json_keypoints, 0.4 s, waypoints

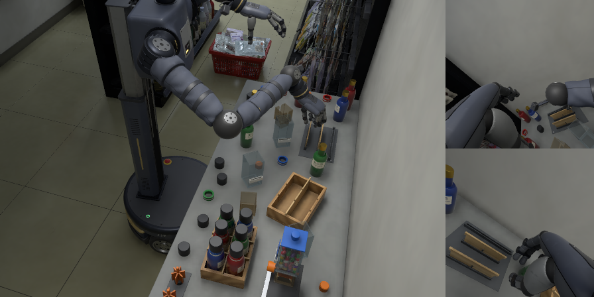R 626 -133 953, 1 0 -100, 99 -17 1, 22, tips 15 28 124, 24 65 125, 6 65 125, -10 40 66, -22 39 59. L 419 -49 1239, 34 1 -94, -94 -3 -34, 96, tips 15 12 123, 21 -106 124, 4 -106 125, -13 -107 122, -28 -104 102. Base. Camera 456 -1318 1927, -10 71 -70, 99 16 2
{"right": {"points": [625.0, -132.5, 1072.6, 605.7, -129.4, 952.4, 647.0, -136.3, 952.9], "thumb": [15.2, 28.3, 124.4], "index": [24.2, 65.1, 125.1], "middle": [6.2, 65.1, 125.4], "ring": [-9.6, 40.0, 65.6], "little": [-21.5, 39.3, 59.2]}, "left": {"points": [378.7, -51.0, 1351.7, 364.9, -51.2, 1219.1, 473.9, -47.7, 1258.5], "thumb": [15.1, 12.0, 123.1], "index": [21.1, -105.7, 124.2], "middle": [4.0, -106.2, 125.3], "ring": [-12.5, -106.9, 121.6], "little": [-28.1, -104.4, 102.2]}, "base": [0.0, 0.0, 0.000]}

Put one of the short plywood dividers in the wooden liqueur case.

{"right": {"points": [630.2, -97.4, 1022.6, 610.0, -94.9, 902.5, 651.6, -100.5, 902.7], "thumb": [15.3, 28.2, 124.3], "index": [24.1, 65.2, 125.1], "middle": [6.1, 64.2, 125.3], "ring": [-9.7, 40.2, 65.1], "little": [-21.7, 40.0, 57.7]}, "left": {"points": [378.8, -51.6, 1351.6, 365.0, -51.8, 1219.0, 474.0, -48.3, 1258.4]}}
